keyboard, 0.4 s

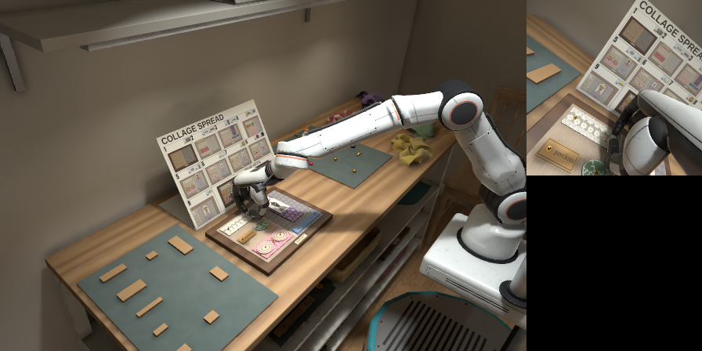R -25 761 951, -1 100 0, -74 -1 67, 0, tips 24 52 154, 26 80 157, 9 64 89, -15 61 80, -31 59 72. Base. Camera 790, 1 54 84, 100 -3 0

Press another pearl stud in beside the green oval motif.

> a1 r3 thumb -1 0 0
